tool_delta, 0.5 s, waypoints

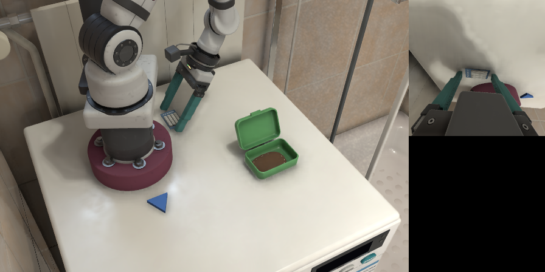R -77 694 749, -45 86 -23, 46 0 -89, 70. Camera 710, -1 71 70, 100 1 0

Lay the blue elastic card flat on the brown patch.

R500500500499500500495
